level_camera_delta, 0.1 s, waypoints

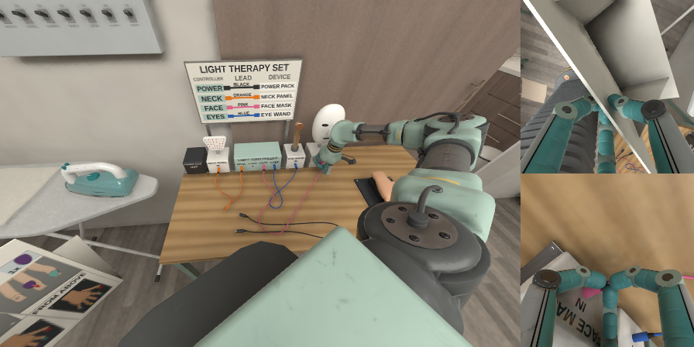R 298 598 570, -1 98 17, -88 8 -48, 5, tips 0 -10 132, 10 6 131, -6 8 131. L -533 317 -59, -3 100 2, -82 -4 57, 0, tips 0 9 145, 5 -4 145, -5 -5 145. Base. Head -35 48. Camera 1483, 0 75 67, 100 0 0

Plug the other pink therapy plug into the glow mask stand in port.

R501500497500500500519t500491501i508504501m488502501 L500499499500500500529t500476484i473518475m527518475 B500500499
